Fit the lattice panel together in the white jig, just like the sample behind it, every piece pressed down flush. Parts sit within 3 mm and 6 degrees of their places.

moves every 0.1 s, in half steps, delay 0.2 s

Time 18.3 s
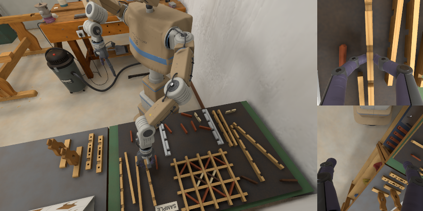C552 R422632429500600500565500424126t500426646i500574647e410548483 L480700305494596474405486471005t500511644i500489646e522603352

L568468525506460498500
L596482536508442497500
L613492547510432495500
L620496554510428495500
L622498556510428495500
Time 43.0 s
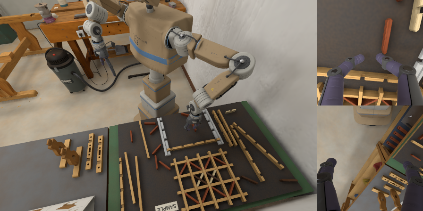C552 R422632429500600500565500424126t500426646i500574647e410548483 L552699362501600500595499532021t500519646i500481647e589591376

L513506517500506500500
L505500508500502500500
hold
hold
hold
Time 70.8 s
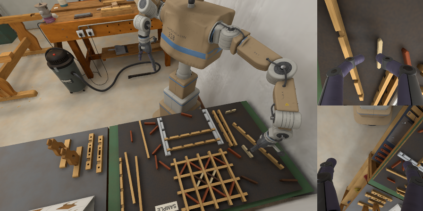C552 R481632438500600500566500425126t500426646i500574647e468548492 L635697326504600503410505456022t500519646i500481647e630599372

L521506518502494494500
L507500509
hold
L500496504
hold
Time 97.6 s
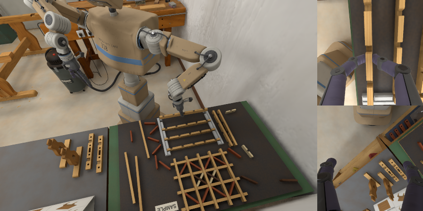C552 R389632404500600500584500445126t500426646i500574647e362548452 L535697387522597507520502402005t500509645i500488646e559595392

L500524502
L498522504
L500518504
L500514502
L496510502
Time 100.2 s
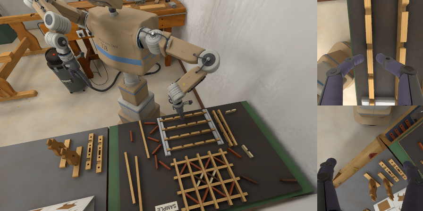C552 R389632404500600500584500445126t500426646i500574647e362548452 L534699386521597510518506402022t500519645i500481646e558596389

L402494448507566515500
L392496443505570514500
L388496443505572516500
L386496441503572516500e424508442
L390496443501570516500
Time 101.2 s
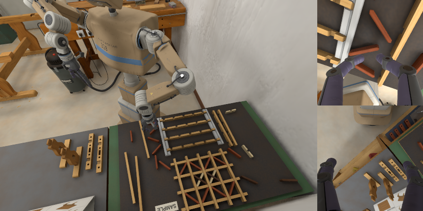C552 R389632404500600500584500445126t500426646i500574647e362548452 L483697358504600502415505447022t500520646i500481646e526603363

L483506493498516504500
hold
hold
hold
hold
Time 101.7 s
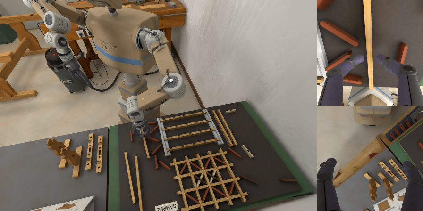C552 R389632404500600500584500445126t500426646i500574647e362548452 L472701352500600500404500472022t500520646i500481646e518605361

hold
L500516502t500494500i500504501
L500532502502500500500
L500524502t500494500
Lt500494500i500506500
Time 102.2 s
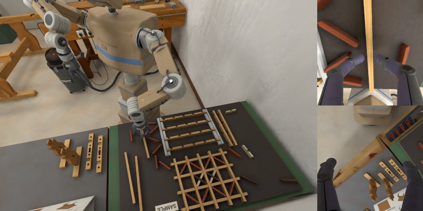C552 R389632404500600500584500445126t500426646i500574647e362548452 L472704352500600500404500472016t500515646i500483647e517607361

Lt500494500i500506500
L500496502t500497500i500506500
Lt500489494i500517492
Lt500478487i500532481
Lt500470481i500542470
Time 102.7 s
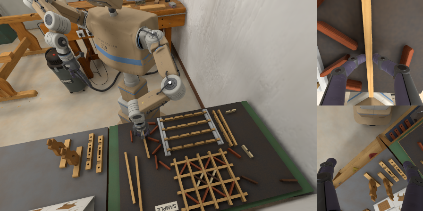C552 R389632404500600500584500445126t500426646i500574647e362548452 L472706352500600501404500472008t500511647i500486648e517608361

L500494502t500471482
L500486504t500471482
L500476504
L500464502
L502454502
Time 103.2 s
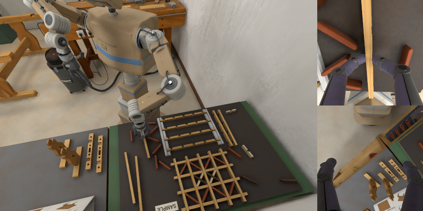C552 R389632404500600500584500445126t500426646i500574647e362548452 L472704352500600501404500472005t500509645i500488647e517607361

L512452505
L527458510500502500500
L555470514500504500500
L581484518500506498500
L599492522500506498500
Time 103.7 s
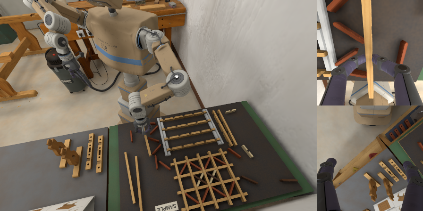C552 R389632404500600500584500445126t500426646i500574647e362548452 L476694353499600500404500473005t500509645i500488647e522602362

L604496524500506500500
L600504524500506500500
L593510521500506500500
L567512515
L539512511500502498500
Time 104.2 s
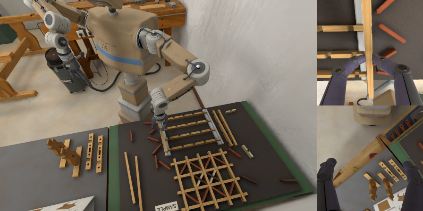C552 R389632404500600500584500445126t500426646i500574647e362548452 L502694358500600500402500479005t500509645i500488647e544599374

L518506505500502498500
hold
hold
L500498504
hold
hold
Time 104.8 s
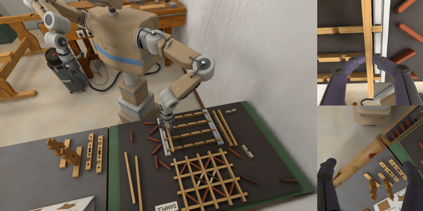C552 R389632404500600500584500445126t500426646i500574647e362548452 L510696359500600501402500480005t500509645i500488647e550598380

L496498502501500492500
L494504502501502486500
L494512502499502488500
L498520504
L502522504
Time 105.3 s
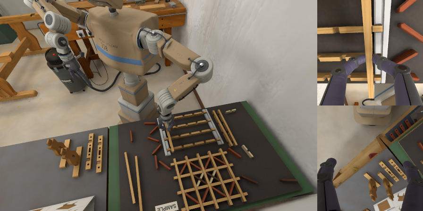C552 R389632404500600500584500445126t500426646i500574647e362548452 L510698359506600501402506481005t500509645i500488647e546600376

L502520504
L500516504
L498514504
L498512502
L500510502e492500493
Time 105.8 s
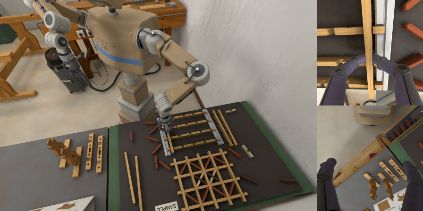C552 R389632404500600500584500445126t500426646i500574647e362548452 L510703359508600501402508481005t500509645i500488647e544602375

L500506504
Lt500473483i500542470
hold
hold
L500500504t500486493i500524488
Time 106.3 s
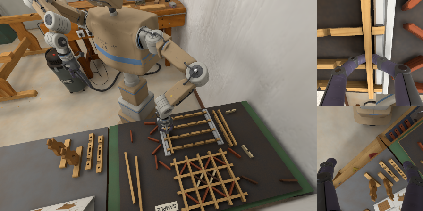C552 R389632404500600500584500445126t500426646i500574647e362548452 L510705359508600500402508481005t500509645i500487647e543602374

L500498504t500500501i500501500
Lt500502500i500498500
L500496504498498500500t500504500i500497500
L500482502498486500500t500512500i500491499
L500468500498470502500t500523501i500483499
L500470498496446504500i500487500
L502480496496426504500t500509500i500493500
L502490494496412504500t500501500
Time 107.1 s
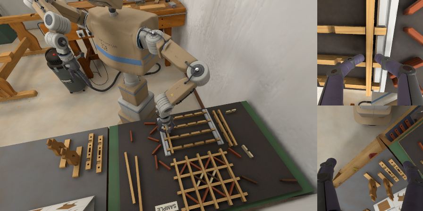C552 R389632404500600500584500445126t500426646i500574647e362548452 L510702359507600500405507471026t500521645i500478647e545601375

L502496494496406504500t500498500
R500498504 L502498494496406504500
L502496494498406506500
L502496496498410506500
L502498496498416504500
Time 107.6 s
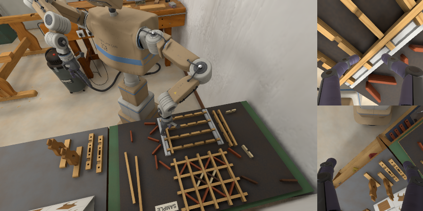C552 R389632404500600500584500445126t500426646i500574647e362548452 L510700357503600500461501408042t500530646i500471647e548600378

L502500496500432502500
L502504500500458502500
L500510502500480500500
L500512502
L498514502
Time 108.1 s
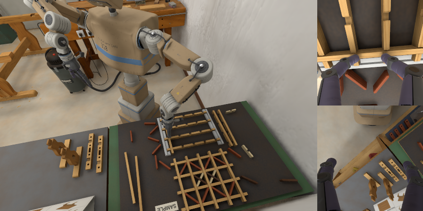C552 R389632404500600500584500445126t500426646i500574647e362548452 L511702356500600500518500402042t500529646i500471647e548600378

L500516502
L500518502
L500512502500500500500t500496500i500507500
L500488502t500495500i500508500
L500464504
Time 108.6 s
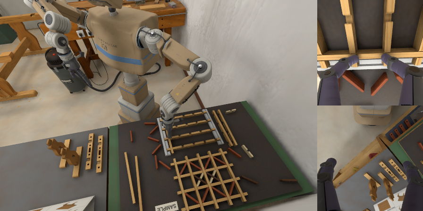C552 R389632404500600500584500445126t500426646i500574647e362548451 L511703356500600500520500402042t500529645i500470645e548601378

L500462504t500503501i500497501
hold
hold
hold
L489492491498512502500t500495500i500504500
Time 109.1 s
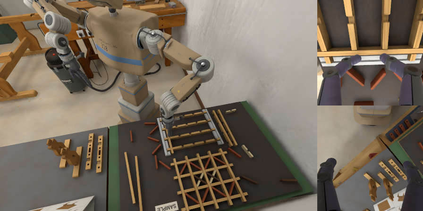C552 R389632404500600500584500445126t500426646i500574647e362548452 L511698356500600500520500402039t500529646i500473646e549599379

L478486476496524502500t500495500
L460488453492544501500t500495500e465498465
L441494431490562501500t500495500i500504500e447504454
L429494412486572499500t500495500i500504500
L425496410484576499500i500504500
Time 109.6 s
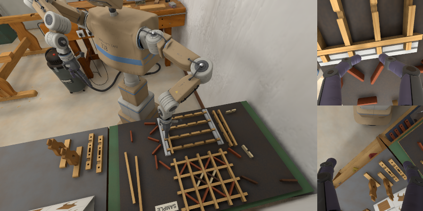C552 R389632404500600500584500445126t500426646i500574647e362548452 L505696348499600496496496400032t500524646i500476646e543599373

L421496406482576497500t500498499i500503499
L423496406482576495500t500491497i500513496
L421496404480576494500t500497499i500503499
L423498406481576492500t500493498i500510497
L429506414481572490500t500505502i500495503
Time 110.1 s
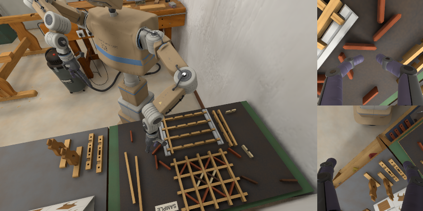C552 R389632404500600500584500445126t500426646i500574647e362548452 L487696325495599487439487422019t500518645i500482645e527601364

L434512421481568490500
L454514444485550491500
L471512466489532493500
L487506487494516498500i500499500
hold
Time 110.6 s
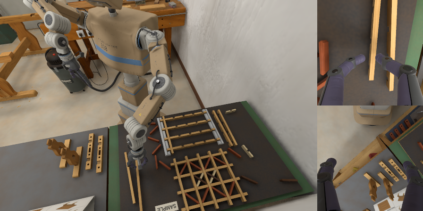C552 R389632404500600500584500445126t500426646i500574647e362548452 L469699303492597477404486474020t500519646i500482647e503604358

hold
hold
hold
hold
hold
L502496506
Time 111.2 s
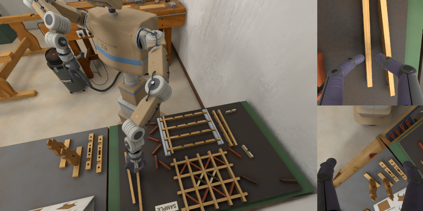C552 R389632404500600500584500445126t500426646i500574647e362548452 L467700300491596475403486481021t500519646i500481647e501605358

hold
hold
hold
L500520504t500495500i500505500
L502538504
L502530504t500495500i500505500
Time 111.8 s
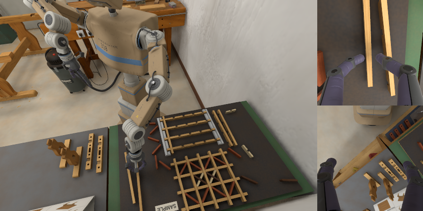C552 R389632404500600500584500445126t500426646i500574647e362548452 L467701301491596475403486481021t500519646i500481647e500606358

Lt500495500i500505500
Lt500495500i500505500
Lt500499500i500501500
Lt500489495i500517492
Lt500479488i500532481
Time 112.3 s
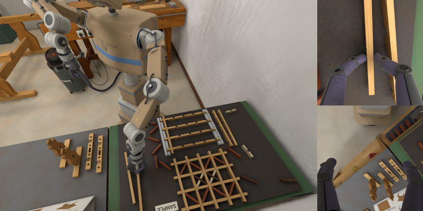C552 R389632404500600500584500445126t500426646i500574647e362548452 L467706301491596475403486481009t500513647i500487648e498609359

Lt500471482i500541470
L500494504t500473483i500540472
L500486504t500473484i500541472
L500474504
L500458504
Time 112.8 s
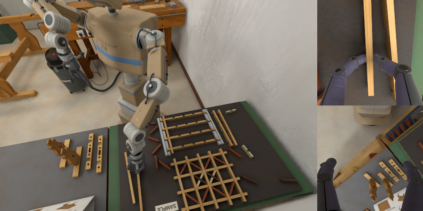C552 R389632404500600500584500445126t500426646i500574647e362548452 L467706301491596475403486481005t500510645i500488646e499609359

L502446506
L509446517
L520454528500500498500e536464499
L538470551502500496500
L554482572502500496500
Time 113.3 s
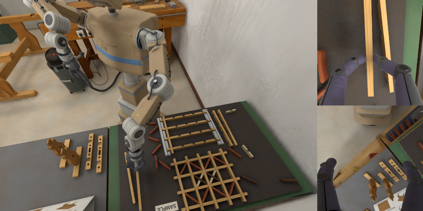C552 R389632404500600500584500445126t500426646i500574647e362548452 L468696302491596475403486481005t500510645i500488646e504603358

L565492587502500496500
L571496594502500494500
L573498596502500494500
L575498598502500494500
L574496600502500494500
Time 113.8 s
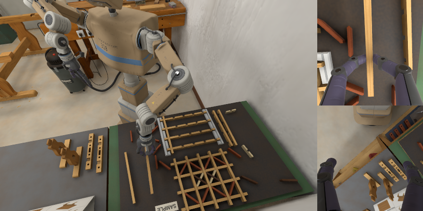C552 R389632404500600500584500445126t500426646i500574647e362548452 L483693319495597476402490481005t500510645i500488646e526597363

L573496598
L573498596502500496500
L573498594502500494500
L573498596502500494500
L573498596502500494500
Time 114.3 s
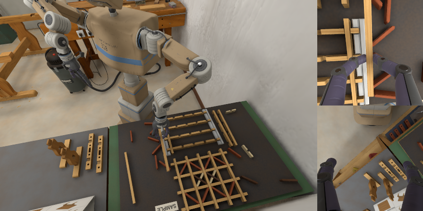C552 R389632404500600500584500445126t500426646i500574647e362548452 L505692347499597477402494481005t500510645i500488646e551597381

L569504592502498494500
L560510579500498494500e540498575
L545514560500500496500
L525512538
L513508519
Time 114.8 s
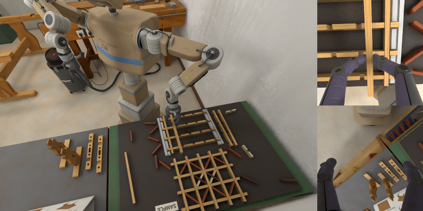C552 R389632404500600500584500445126t500426646i500574647e362548452 L523694370504597478402500480005t500510645i500488646e564596401

hold
hold
hold
hold
L500496504
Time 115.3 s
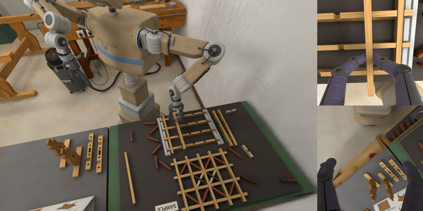C552 R389632404500600500584500445126t500426646i500574647e362548452 L526696373504597478402500480005t500510645i500488646e565595403

L498498502498500500500
L498504502494500500500
L498512502
L500520502496498500500e491498481
L500524502e488498475
L500524502500500500500e488498471
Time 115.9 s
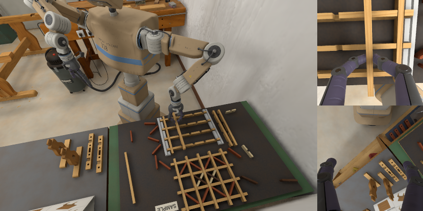C552 R389632404500600500584500445126t500426646i500574647e362548452 L525699372505597475402500480005t500510645i500488646e565595402

L500518502
L500516504
L500514502
L500512502
L500508504t500474485i500541471
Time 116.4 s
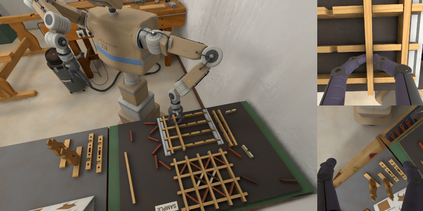C552 R389632404500600500584500445126t500426646i500574647e362548452 L525705372505597475402500480005t500510645i500488646e562596396

hold
L500500504
hold
hold
Lt500486494i500524488
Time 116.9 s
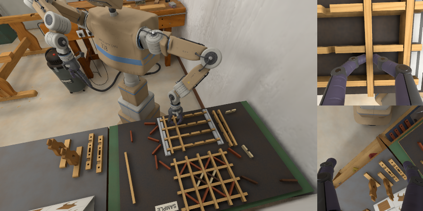C552 R389632404500600500584500445126t500426646i500574647e362548452 L525706372505597475402500480005t500510645i500488646e561596395

L500496502t500499500i500501500e495496490
Lt500502500i500498500e495494490
L498494502500498500500t500504500i500496500
L500480498500488502500t500511500i500490500
L500466494502472506500t500518500i500483499
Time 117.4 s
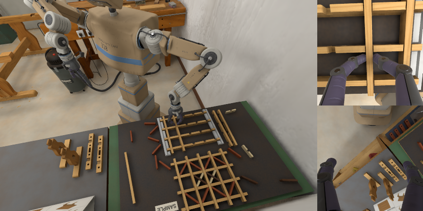C552 R389632404500600500584500445126t500426646i500574647e362548452 L525706373505597476402500479011t500513645i500485647e561595394

L503468488505448512500t500514501i500487500
L504480480509426519500
L506490474511416519500i500498500
L506494470513408517500
L506496470513408513500
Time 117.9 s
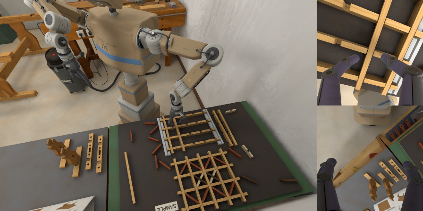C552 R389632404500600500584500445126t500426646i500574647e362548452 L526701369504598482421492440042t500529646i500471647e562593396

L506496470513408511500
L506496472513408509500
L504498476511414507500
L503500484510434505500
L503504490506458502500
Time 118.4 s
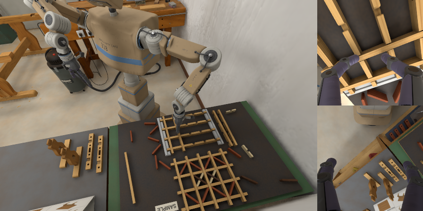C552 R389632404500600500584500445126t500426646i500574647e362548452 L528700361501600498500498400042t500530646i500471646e558595390

L500510498502480500500
L500512502
L500514504
L502516504
L502518504i500500501
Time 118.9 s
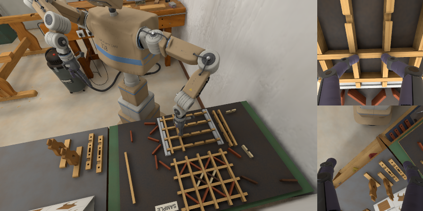C552 R389632404500600500584500445126t500426646i500574647e362548452 L528702359500600500520500402042t500529646i500471646e557596388

L502512504
L502488504t500496499i500506500
L502464504t500491498i500513498
L500462504t500501501i500499501
L498478506t500504501
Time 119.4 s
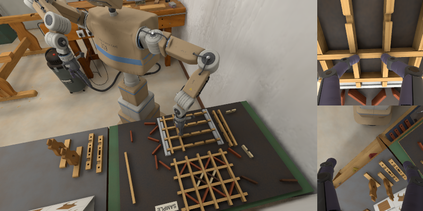C552 R389632403500600500584500445126t500426646i500574647e362548451 L528701359501600500519500402037t500528645i500474646e557596388

hold
hold
hold
hold
L498498502
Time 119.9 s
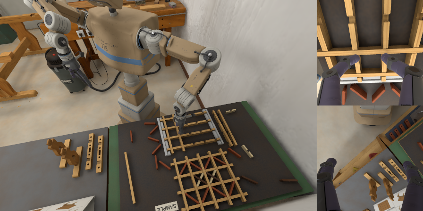C552 R389632404500600500584500445126t500426646i500574647e362548452 L528698359501600500519500402042t500530646i500471647e558595390

hold
L498496502
hold
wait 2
L489492493498506500500t500490500i500506500
L475488482498516500500
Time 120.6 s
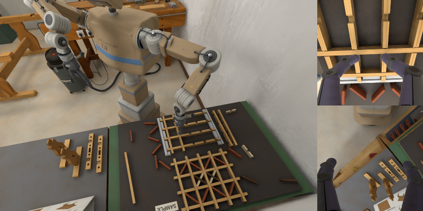C552 R389632404500600500584500445126t500426646i500574647e362548452 L528698359501600500519500402042t500530646i500471647e558595389

L451490462496530502500t500495500
L430494444492542501500t500497500i500506500
L417496431490548499500t500497499i500506498e443514433
L410496425488550499500t500489497i500515495e429512430
L406494420488552499500t500497499i500506498e425506434
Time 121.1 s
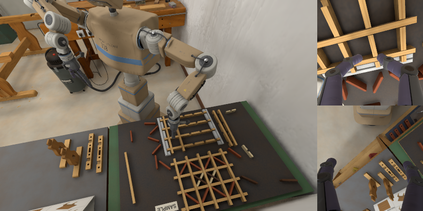C552 R389632404500600500584500445126t500426646i500574647e362548452 L514697347499600496490496401024t500520646i500480647e550598379

L407496427488552497500t500493497i500512496
L408496425488552497500t500506502i500494503
L409496427488550497500t500505502i500493503
L409496427486550495500
L407496427486550495500
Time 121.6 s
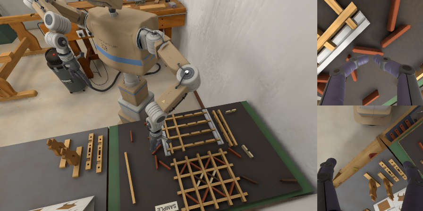C552 R389632404500600500584500445126t500426646i500574647e362548452 L491696328497599488449488415012t500516644i500487645e532599366

L408496425487550493500
L408498425487550493500
L415506431487548493500
L425514438487544491500
L445514456489534493500
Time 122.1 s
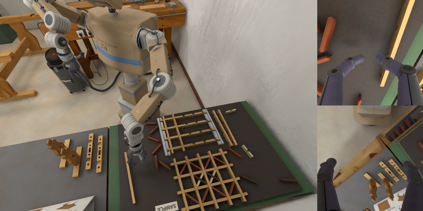C552 R389632404500600500584500445126t500426646i500574647e362548452 L467697307495598480416485448021t500519646i500482646e505602358

L466512473492522495500
L485506489494512498500
hold
hold
hold
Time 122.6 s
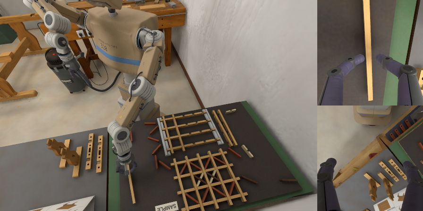C552 R389632404500600500584500445126t500426646i500574647e362548452 L456700297494596474405487470021t500519646i500482646e483608360

hold
hold
L501496508
L503494510
hold
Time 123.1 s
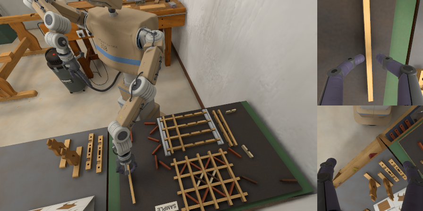C552 R389632404500600500584500445126t500426646i500574647e362548452 L456701298494596474406486470021t500519646i500482646e484608360

hold
hold
L500518506502500500500t500496500i500505500
L500538506
L498528506t500496500i500505500
